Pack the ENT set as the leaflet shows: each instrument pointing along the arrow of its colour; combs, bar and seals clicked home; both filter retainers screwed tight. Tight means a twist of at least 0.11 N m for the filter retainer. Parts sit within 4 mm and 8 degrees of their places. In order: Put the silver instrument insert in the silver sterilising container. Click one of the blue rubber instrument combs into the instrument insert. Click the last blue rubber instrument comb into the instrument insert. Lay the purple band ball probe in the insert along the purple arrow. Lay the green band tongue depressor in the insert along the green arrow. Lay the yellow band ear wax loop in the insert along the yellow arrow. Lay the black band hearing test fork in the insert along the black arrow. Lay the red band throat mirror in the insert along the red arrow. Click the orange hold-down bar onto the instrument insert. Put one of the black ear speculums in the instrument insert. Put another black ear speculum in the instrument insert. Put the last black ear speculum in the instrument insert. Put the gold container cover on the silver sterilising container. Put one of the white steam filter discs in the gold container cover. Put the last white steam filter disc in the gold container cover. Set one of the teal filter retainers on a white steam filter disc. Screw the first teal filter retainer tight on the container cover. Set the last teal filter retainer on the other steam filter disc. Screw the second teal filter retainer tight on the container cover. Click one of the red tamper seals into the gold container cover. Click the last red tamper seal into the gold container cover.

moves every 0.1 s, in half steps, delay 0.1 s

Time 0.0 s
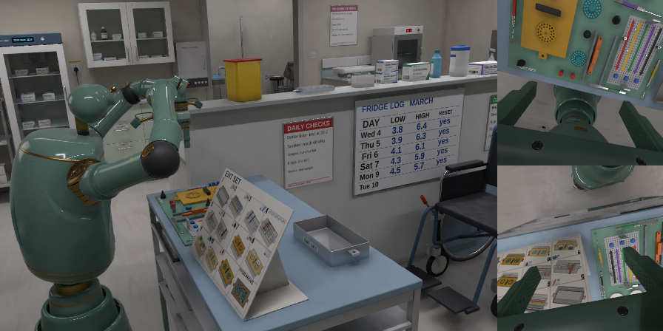C517 R437595567500600499458501591110e446572503 L435599654501600500542500409110e379553698

hold
L493492512501502498500
L486482533502506494500
R497498500 L476470555506512487500
L471462571508516481500
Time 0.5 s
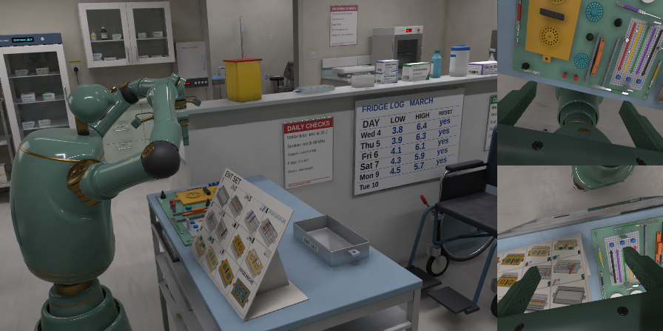C517 R437596567500600499458501591110e446572503 L434597659504600502539500408110e376553700

L467458579509520476500
L470458579507522475500
L470456579509524473500
L471456577507524472500
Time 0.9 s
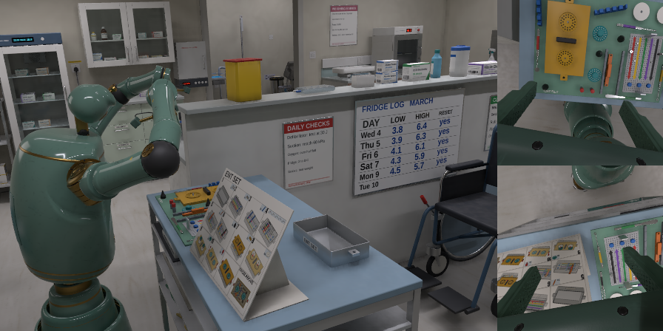C517 R437595567500600499458501591110e446572503 L427588675522597505525499403110e362556712

L470456576506524474500
L468458577504522475500
L472462570504516480500
L476468555501510486500
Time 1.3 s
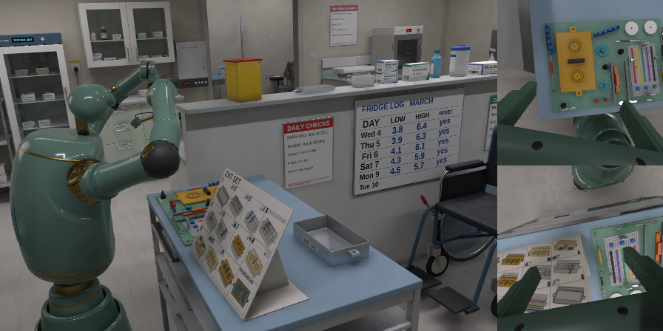C517 R437595567500600499458501591110e446572503 L421580691541591503508500400110e347564721

L485478534501506493500
L493490515
hold
hold
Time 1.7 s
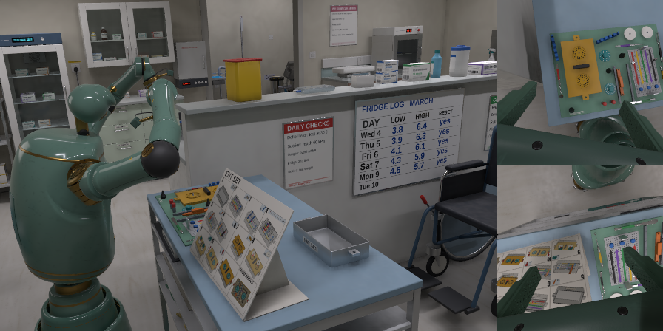C517 R437595567500600499458501591110e446572503 L419576698545589502505500400110e341567724

hold
hold
L498498499
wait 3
B500499500
B499496500
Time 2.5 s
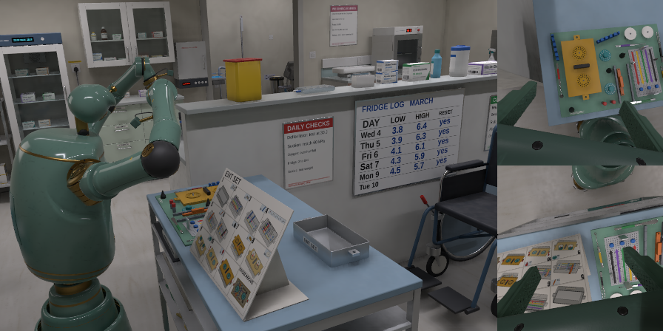C517 R437595567500600499458501591110e446572503 L418576698545589502505500400110e341567724

L500498497 B499491501
B498487501
B498483502
B497478502
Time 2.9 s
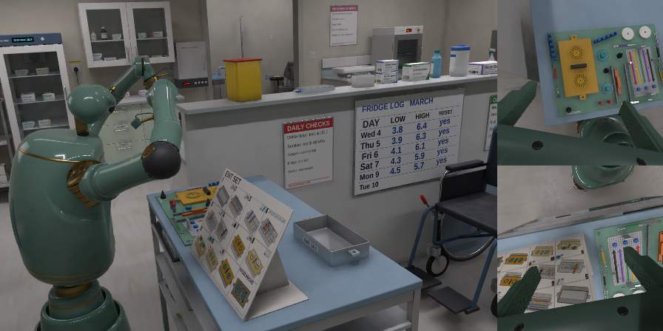C517 R438595563500600499458501591110e447572500 L420576694545589502505500400110e342567721

B496474502
B495470502
B495466503
B495462504
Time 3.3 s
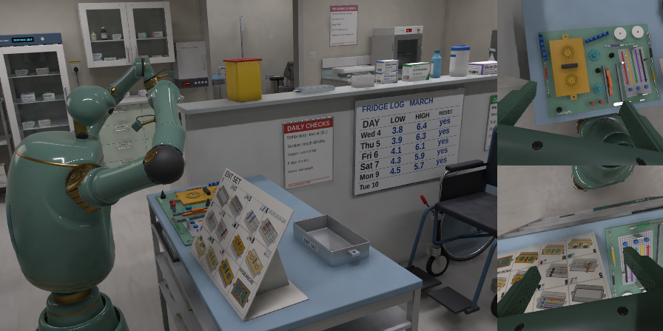C517 R441595553500600499457501590110e451572490 L422576683545589502506500400110e344567711

B494459504
B494455504
B493452504
B493449504
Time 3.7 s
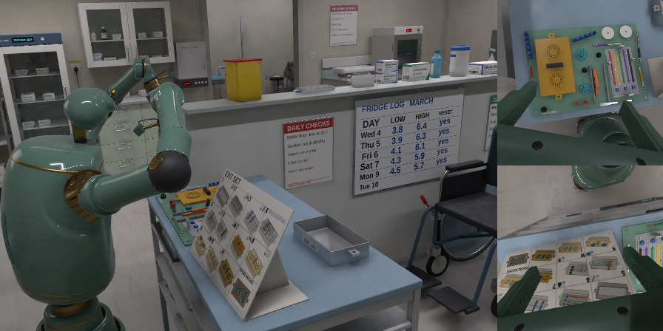C517 R447595537500600499456501590110e457572475 L426576667545589503507500400110e347567694

B493447504
B492444505
B492442505
B492440505
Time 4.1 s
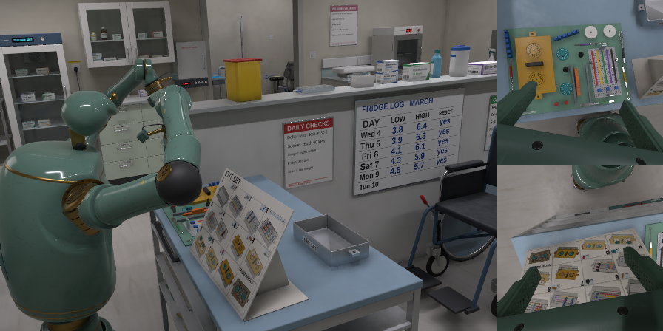C517 R454595516500600499455501589110e464572455 L432576647545589503508500400110e353567673

B491439505
B491438506
B491437506
B491436506
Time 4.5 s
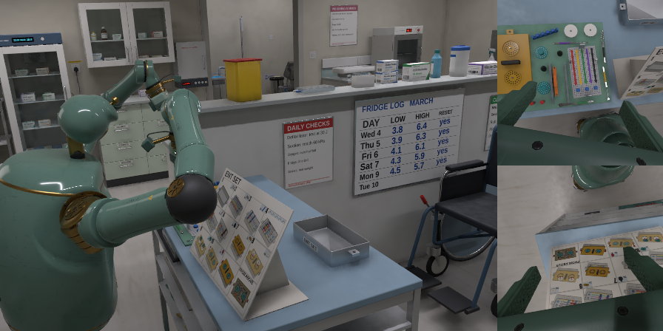C517 R463595493500600499454501589110e474572433 L438576623545589504510500400110e359567649

B491435505
B491435505
B491436505
B491437506
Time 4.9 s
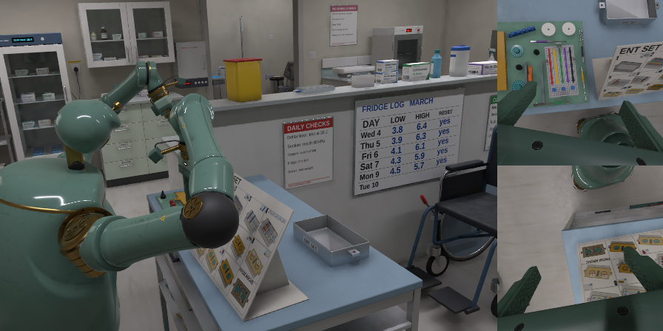C517 R472595469500600499452501588110e484572409 L446576598545589505511500401110e366567623

B491438506
B492439505
B492441505
B492443505
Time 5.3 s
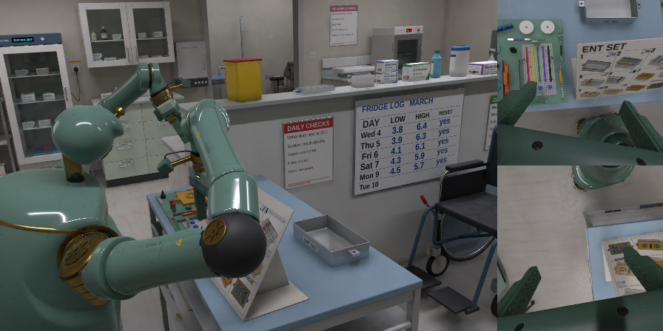C517 R482595446500600499451501587110e495572386 L453576575545589506513500401110e373567598

B492444505
B492447505
B493450504
B494453504
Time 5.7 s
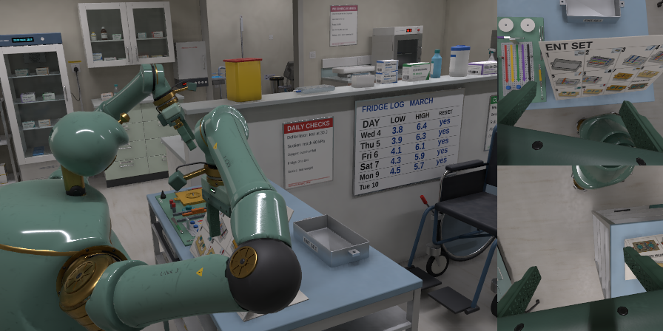C517 R490596426500600499450501586110e504572366 L460576555545589506514500401110e379567576

B494456504
B494459504
B494463503
B495466503
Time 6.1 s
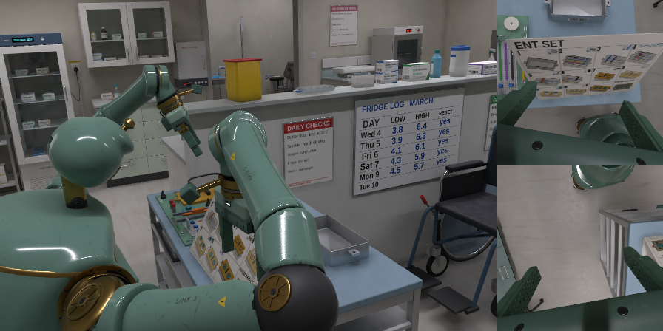C517 R497595410500600499449501586110e512572349 L465576539545589507515500401110e385567559

B496471502
B497475502
B497479502
B497483502
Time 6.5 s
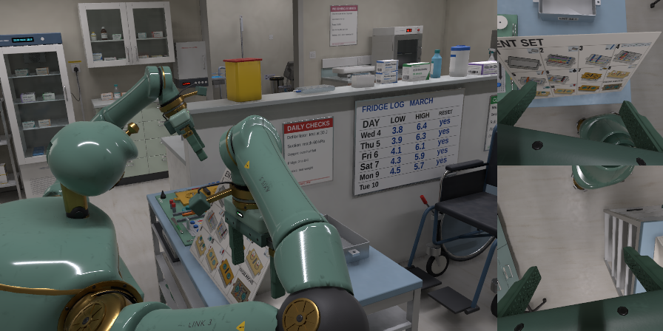C517 R502595400500600499448501586110e518572338 L469576528544589507516500401110e389567547

B498487501
B499492500
hold
hold
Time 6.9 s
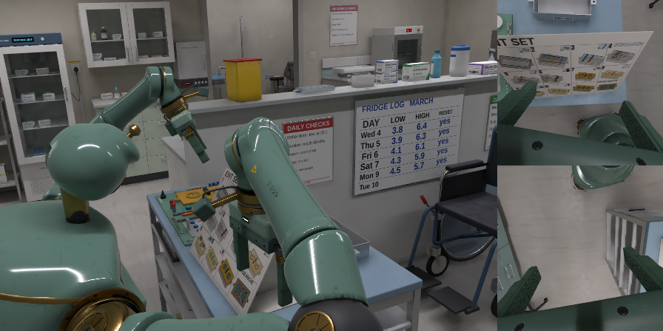C517 R504596396500600499448501585110e520572334 L471576524544589507516500401110e390567541

hold
hold
hold
hold
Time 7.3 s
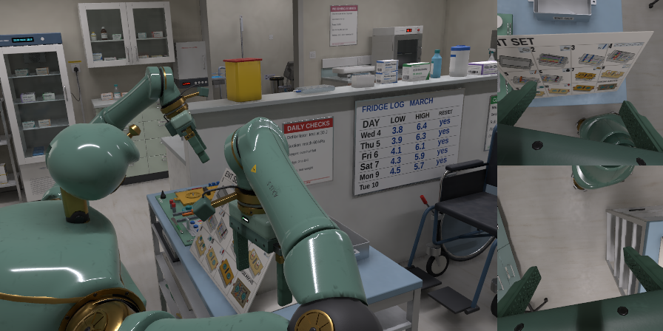C517 R504595396500600499448501585110e520572333 L470576524544589507516500401110e390567541

R497500500
R496502502502502504500
R493504502502504507500
R492504504504506508500e501508493
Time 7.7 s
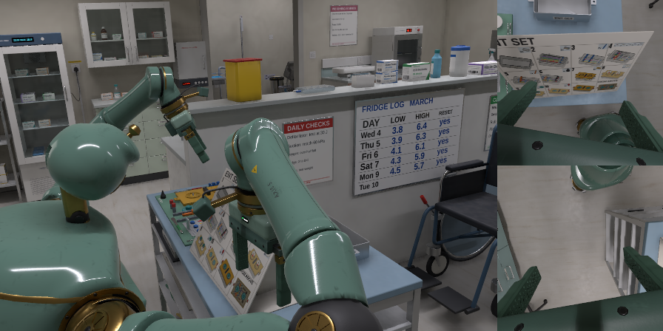C517 R503596396499600500449499586110e520572334 L470576524545589507516500401110e390567541

R488506506506508512500e498506493
R484506507507510516500e499510492
R480506509508512519500e502516488
R474506513510514523500e500516490
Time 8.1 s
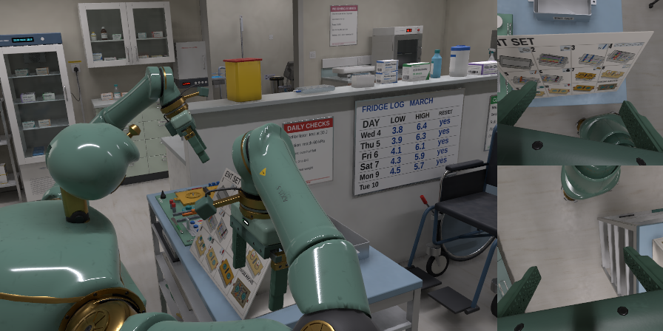C517 R500597398489599504455491589110e520574332 L470576524545589507516500401110e390567541

R472504516510518526500e500518490
R468500518510522532500e499518489
R461496520511524537500e500524487
R456488523510528544500e498524483
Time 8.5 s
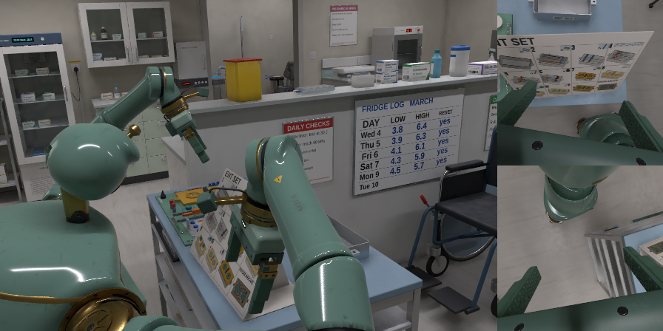C517 R494598401471595514470477593110e521578330 L470576524544589507516500401110e390567541

R454480525508532550500e497524482
R453470529508538558500
R455458530505540563500
R459444531501544572500
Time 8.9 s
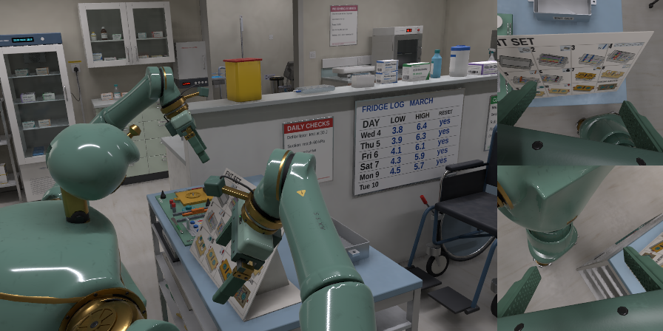C517 R485593407444578530504467594110e520583327 L470576524544589507516500401110e390567541

R468432533497546580500
R480420535492548589500
R497408536486548597500
R519400536481548606500
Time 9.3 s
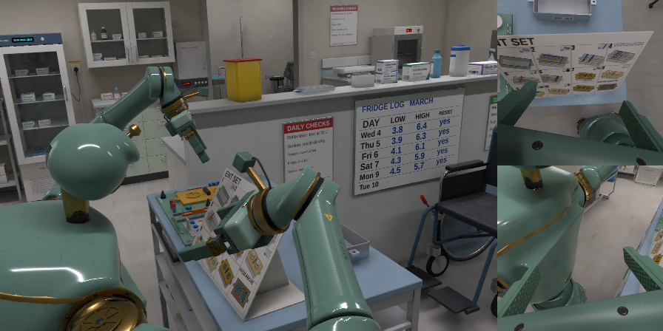C517 R479579414423539550550488586110e518588322 L470576524544589507516500401110e390567541

R544398535475546614500
R570402531473544622500
R598412528470540630500
R625430524469536637500
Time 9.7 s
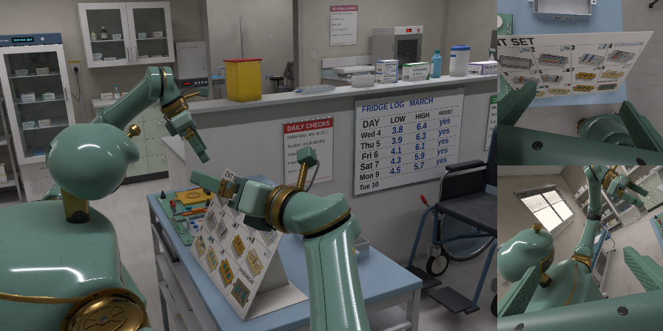C517 R489558421432489573559551563110e515593317 L470576524544589507516500401110e390567541

R645454517470530643500
R660484509471528647500
R669518501473526651500
R671554489477524656500
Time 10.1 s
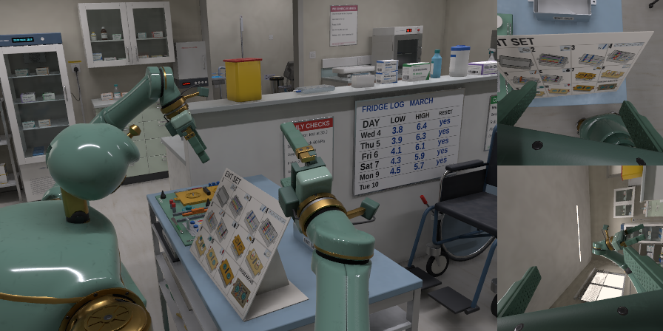C517 R519550425480460589489591539110e510596311 L470576524544589507516500401110e390567541

R661586479481524657500
R646614469485528655500
R624630461486532645500
R598630456485536627500
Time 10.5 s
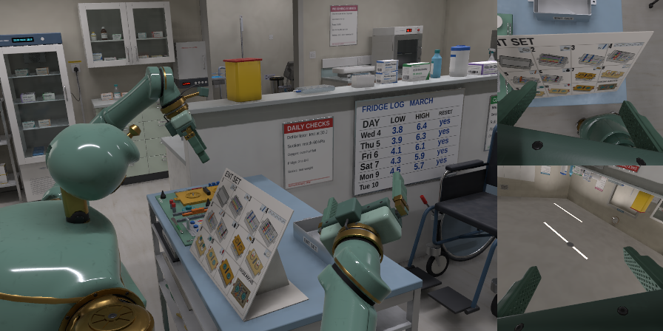C517 R551569421533481592416538538110e505597306 L470576524545589507516500401110e390567541

R573622454483538610500
R549614452482538596500
R529608451481536587500
R512602448479536580500
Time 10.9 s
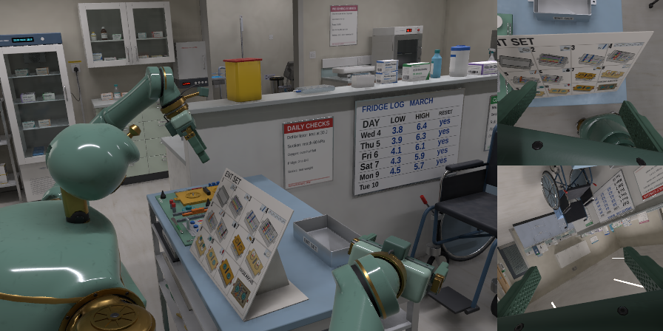C517 R565594412554526580423477559110e503597305 L470576524545589507516500401110e390567541

R497594443478536575500
R484584441477534569500
R474574440476532565500
R467564440473530558500
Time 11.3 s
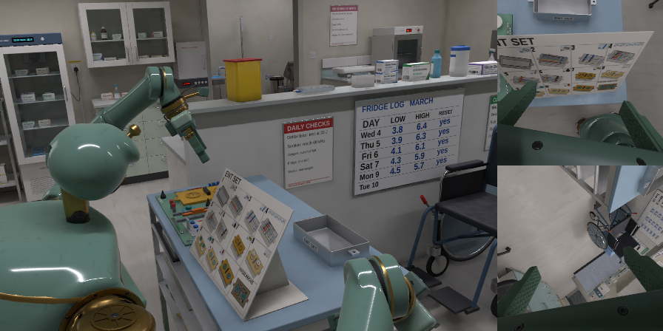C517 R564614400547564561460454579110e504597306 L470576524545589507516500401110e390567541

R462554441473528553500
R460544442472524547500
R461532443474522541500
R466524444474520535500
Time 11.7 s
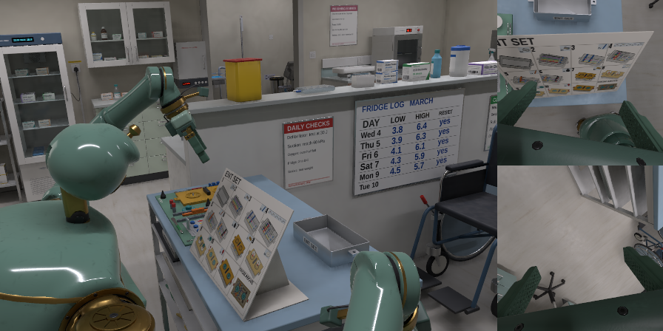C517 R557625388528588539493461592110e505597307 L470576524544589507516500401110e390567541

R467518448475516531500
R471512451476514527500
R475508454478512521500
R479504460479510516500
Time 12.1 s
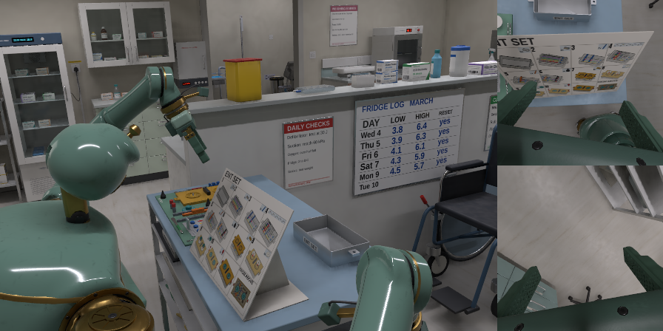C517 R550628377512597521511478597110e506597307 L470576524544589507516500401110e390567541

R483500463480508515500
R487498469483506512500
R491498472485506509500
R493498477488504506500
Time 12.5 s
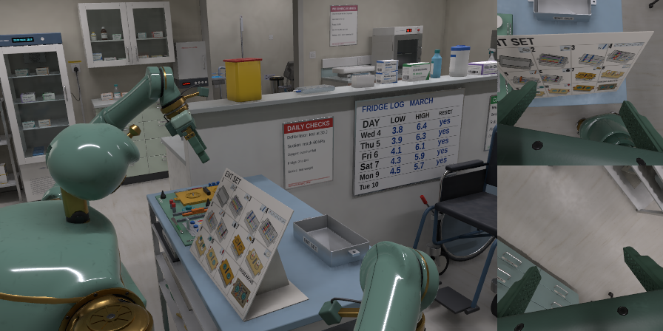C517 R547629370504600508518491598110e507597308 L470576524544589507516500401110e390567541

R494498479489502504500
R495498483492502504500
R498496490495502503500
R498498493
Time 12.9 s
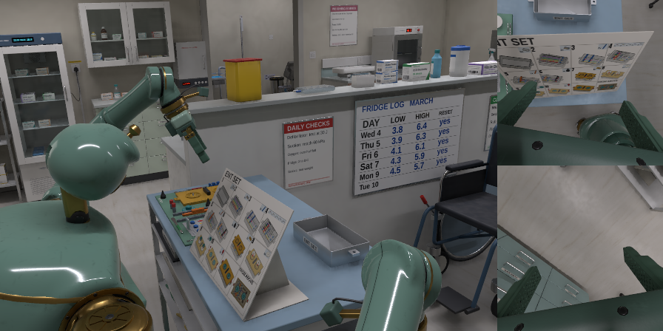C517 R546628366500600501521499598110e507597308 L470576524544589507516500401110e390567541

hold
hold
R500498500498500499500
hold
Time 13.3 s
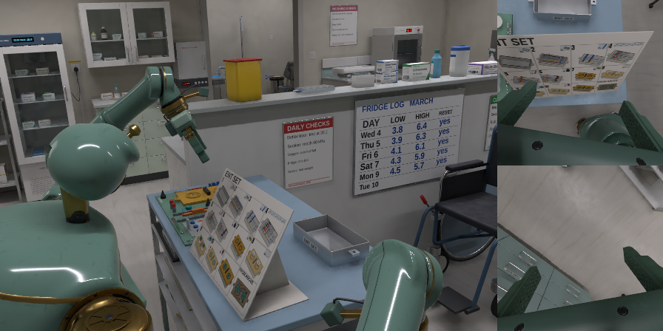C517 R546628365500600500521500598110e507596308 L470576524544589507516500401110e390567541

hold
B500498502
B500495507
B500491515
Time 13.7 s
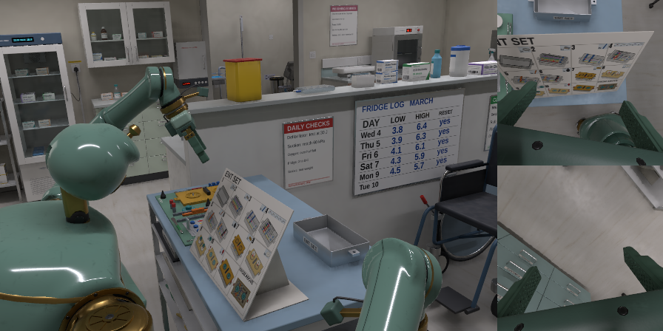C517 R546628366500600500520500598110e508596308 L470576524544589507517500401110e390567541

B501486523
B501480530
B502475537
B502471545
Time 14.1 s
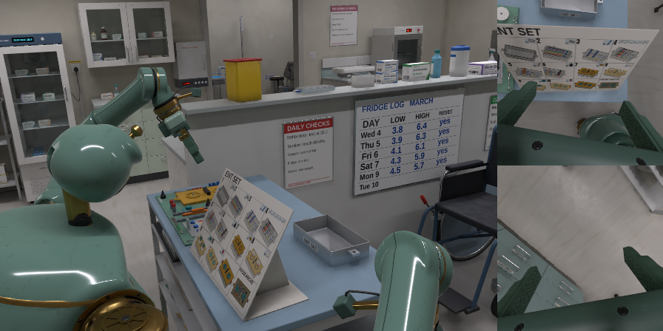C517 R552628371500600500513500599110e516596310 L465576523544589510524500403110e385567535

B503467552
B503463557
B503459563
B504456568
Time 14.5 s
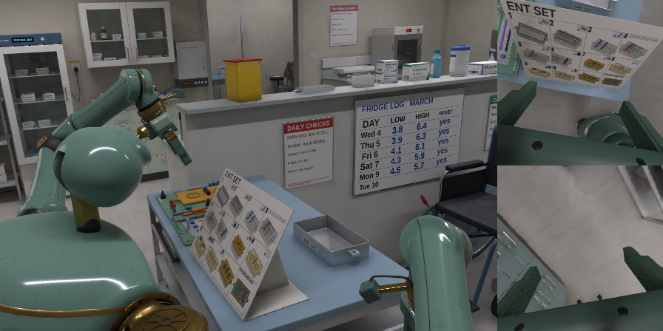C517 R565628383500600500498500600110e537596317 L455576520542589517538500408110e375567521

B505453573
B505450577
B505448581
B506446584
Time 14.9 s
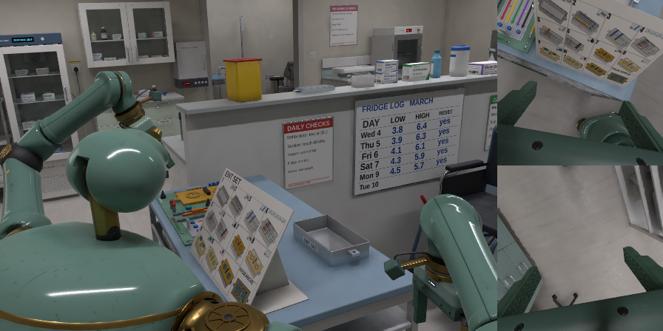C517 R578628403500600500477500597110e565596332 L442576513537589526557500418110e363567498

B506445585
B506444586
B506444587
B506444587
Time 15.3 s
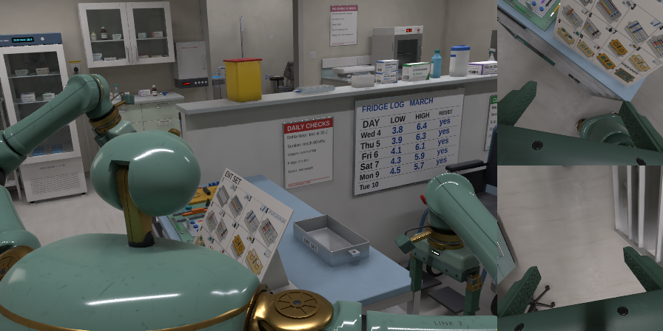C517 R588628429500600500453500588110e592596357 L429576502530589534576500435110e357567468

B506444587
B506444586
B506446583
B506449580
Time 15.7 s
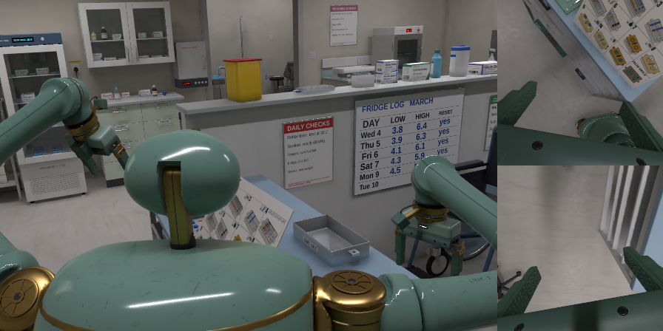C517 R592628457500600500433500574110e613596388 L419576488520589540590500456110e358567436

B505451577
B504453573
B504456568
B504459563
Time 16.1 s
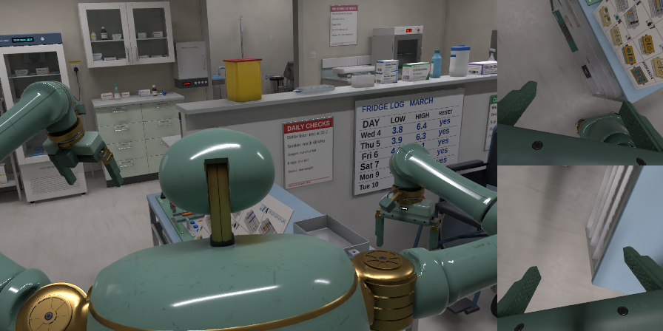C517 R589628481500600500418500557110e625596420 L413576474511589544597500476110e365567410

B503463557
B502467551
B502471544
B502476537
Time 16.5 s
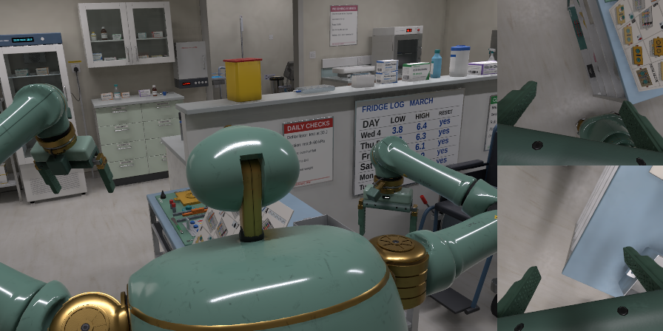C517 R583628498500600500410500544110e629596445 L411576463504589545600500492110e374567391

B501481530
B501486522
B501490515
hold
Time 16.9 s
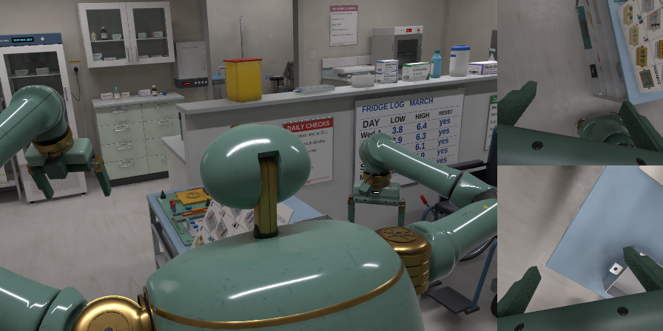C517 R579628507500600500407500536110e629596459 L411576457500589545600500500110e381567381

B500497502
B499494500
B499487500
B500481500
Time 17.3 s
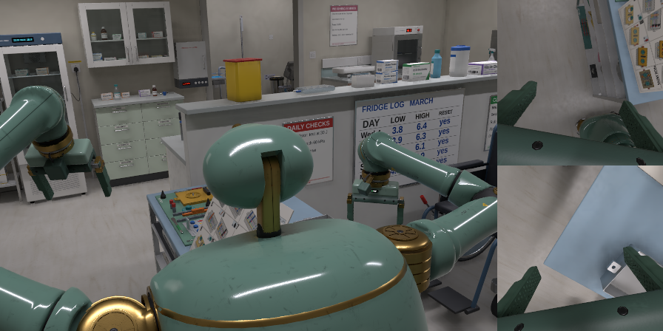C517 R580628508500600500406500535110e630596461 L412576457500589545600500501110e383567381

B500476500
B499471500
B499465500
B499460501
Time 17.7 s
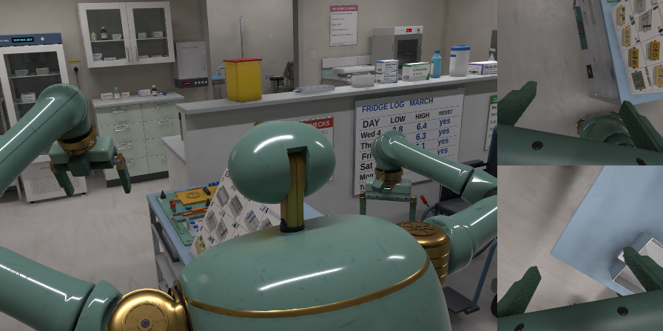C517 R590628512500600500406500535110e639596465 L422576461500589545600500501110e392567384

B499455501
B499451501
B499448501
B498444501
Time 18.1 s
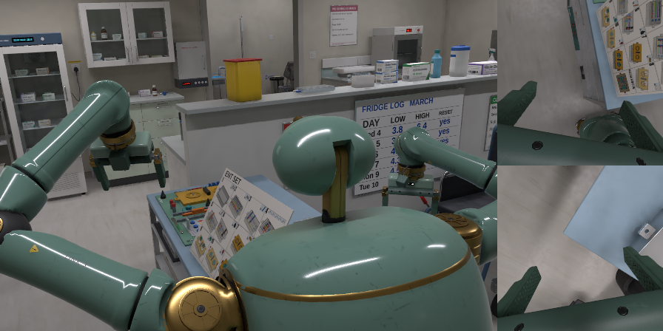C517 R608628519500600500406500535110e656596471 L440576468500589545600500501110e409567390

B498441501
B498439501
B499437501
B499436501
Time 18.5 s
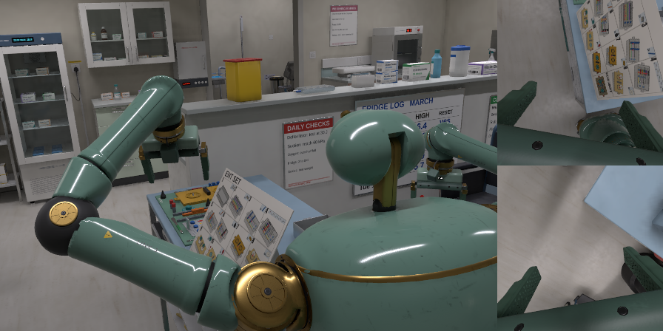C517 R631628528500600500406500535110e679596480 L463576477499589545600500502110e431567399

B498435501
B498435501
B498435502
B499436501
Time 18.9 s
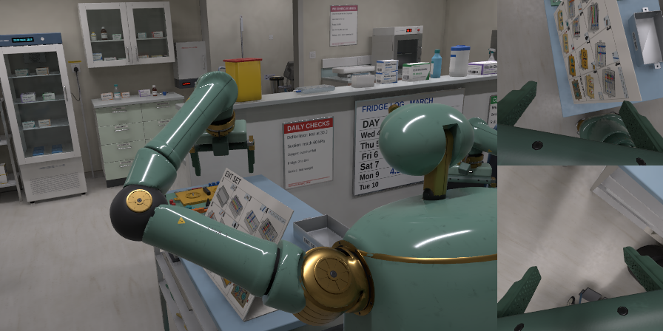C517 R656628538500600500406500535110e703596491 L488576486499589545600500502110e456567408

B499438501
B498441501
B498443501
B499446501
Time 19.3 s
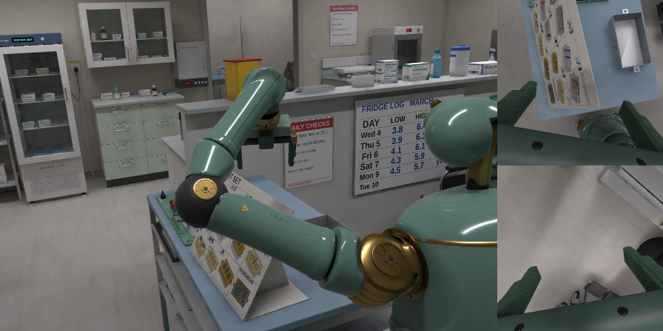C517 R679628548500600500406500534110e727596501 L512576495499589545600500502110e481567417

B499450501
B499454501
B499458501
B499463501
